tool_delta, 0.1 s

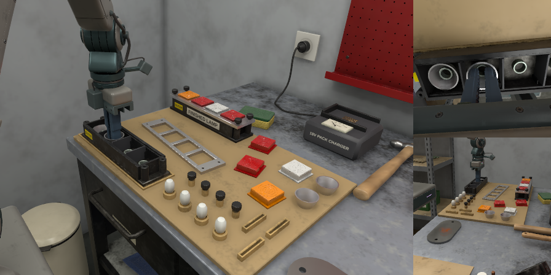R -194 364 668, 1 100 0, 68 0 -73, 8. Base. Camera 415, 2 48 88, 100 -5 0

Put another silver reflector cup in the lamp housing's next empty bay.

R500501506500500500502 B500500500
